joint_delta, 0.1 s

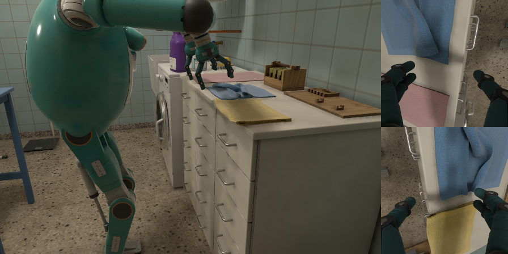R joints 79 49 -69 116 63 -87 83, 457 -98 936, 35 1 -94, 94 1 35, 102, tips 0 -60 146, 12 59 147, -12 59 147. L joints 78 50 -68 116 64 -87 82, 456 110 938, 34 1 -94, -94 0 -34, 101, tips 0 60 146, 12 -58 147, -12 -58 147. Torso joints 487. Base. Camera 129 -1149 1133, 20 92 -34, 98 -21 -1

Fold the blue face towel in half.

R495503498503496503500501t500500500i500500500m500500500 L499491496497494499506501t500500500i500500500m500500500 B500500500
